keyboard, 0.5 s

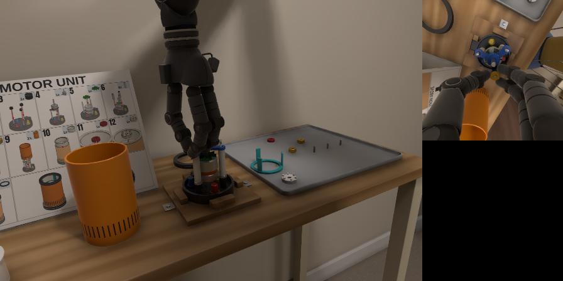R -48 177 504, 1 100 0, 69 -1 -72, 11, tips 0 -16 177, 15 18 178, -15 17 178. Base. Camera 307, -2 32 95, 100 7 0

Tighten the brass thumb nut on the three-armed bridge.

> d1 e12 x11 thumb 0 17 -10 index 0 -18 -6 middle 0 -13 -6
